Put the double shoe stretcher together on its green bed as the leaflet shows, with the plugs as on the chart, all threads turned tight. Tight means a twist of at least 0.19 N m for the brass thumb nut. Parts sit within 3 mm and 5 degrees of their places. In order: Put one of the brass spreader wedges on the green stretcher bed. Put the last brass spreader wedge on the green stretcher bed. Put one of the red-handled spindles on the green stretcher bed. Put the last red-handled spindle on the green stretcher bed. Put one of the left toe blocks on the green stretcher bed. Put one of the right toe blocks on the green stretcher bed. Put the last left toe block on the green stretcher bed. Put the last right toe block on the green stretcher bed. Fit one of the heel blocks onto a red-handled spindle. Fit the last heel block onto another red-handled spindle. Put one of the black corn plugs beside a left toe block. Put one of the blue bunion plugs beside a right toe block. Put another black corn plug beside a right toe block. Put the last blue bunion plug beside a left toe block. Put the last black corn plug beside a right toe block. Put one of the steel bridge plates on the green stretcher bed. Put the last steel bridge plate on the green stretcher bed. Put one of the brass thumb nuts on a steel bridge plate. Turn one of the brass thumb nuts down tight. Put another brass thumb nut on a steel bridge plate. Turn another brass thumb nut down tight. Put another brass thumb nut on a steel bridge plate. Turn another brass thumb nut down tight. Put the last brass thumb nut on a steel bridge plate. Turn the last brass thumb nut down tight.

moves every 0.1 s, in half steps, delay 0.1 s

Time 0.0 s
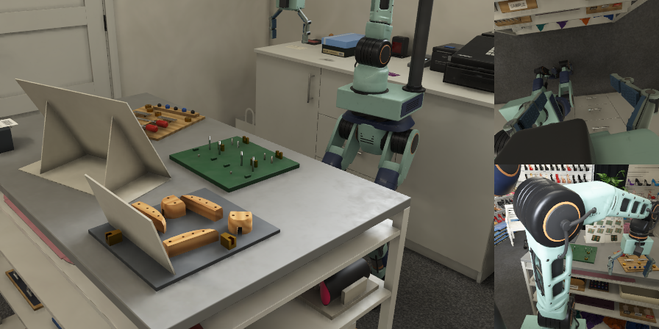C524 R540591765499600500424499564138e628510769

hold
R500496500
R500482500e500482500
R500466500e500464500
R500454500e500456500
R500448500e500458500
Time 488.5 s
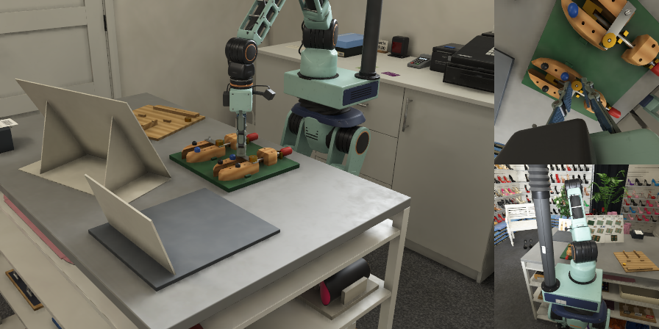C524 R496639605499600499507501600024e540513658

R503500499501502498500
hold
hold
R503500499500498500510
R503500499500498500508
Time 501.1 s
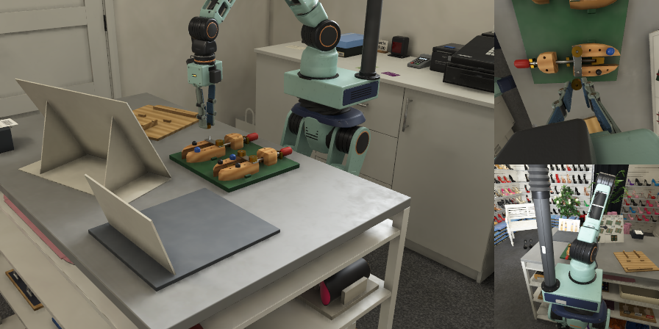C524 R469631639500600501440501420024e514507692

R503514492
R501508498499500502500
hold
hold
hold
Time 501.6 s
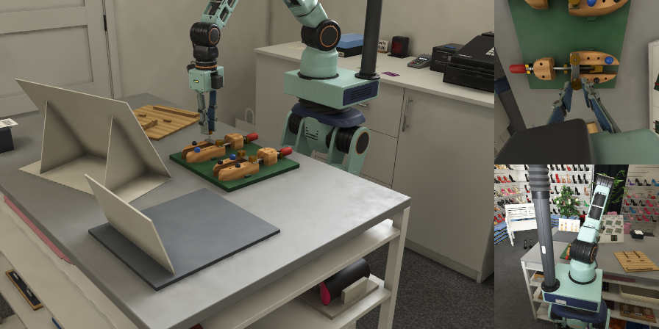C524 R470634636500600500441500419024e512508690

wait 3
R502502501
R503506502
R503508502
R502508501
R500508500
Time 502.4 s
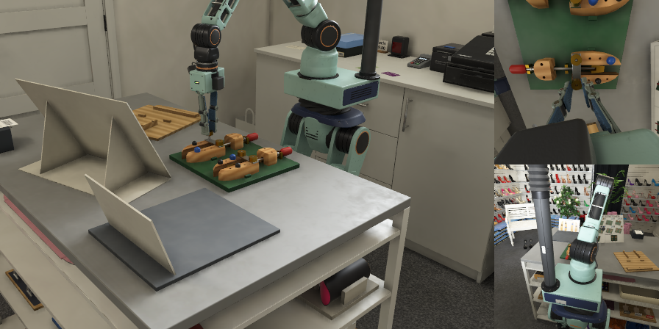C524 R470635637500600500441500419024e512508689

R500508500
R500510500
R500510500
R500510500
R500510500
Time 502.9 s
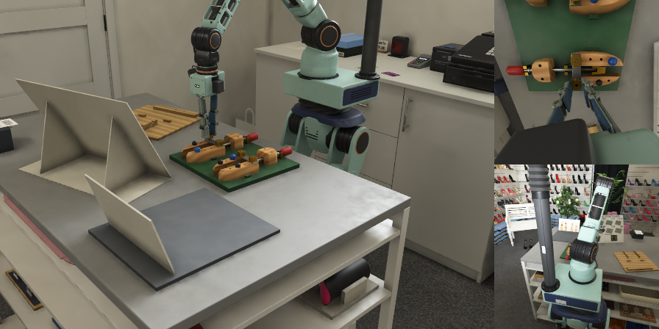C524 R470638636500600500441500419024e511509689

R500508500
hold
hold
R499506502502544501500
R500506500502590501500
R500506500502606501500
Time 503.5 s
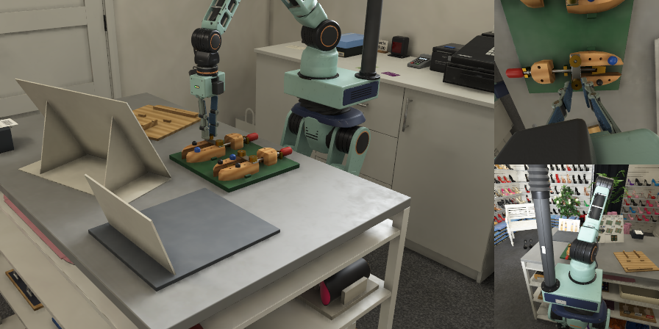C524 R470638636500600500438500421024e512510687

R500506500502606501500
R500506500502608501500
R500506500502606501500
R500506500502610501500
R500506500502608501500
